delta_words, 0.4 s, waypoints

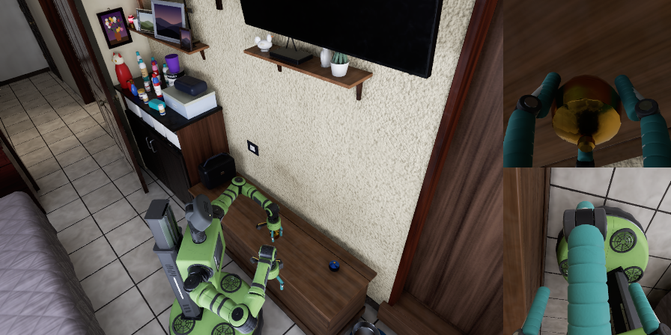R -49 1413 895, 0 100 0, -9 0 -100, 102. L -18 1613 1344, 0 100 0, -64 0 77, 61. Camera 1688, -6 62 78, 100 10 0

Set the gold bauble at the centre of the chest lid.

R right 0 open 1 L left 57 down 6 away 111 ccw 25 close 4
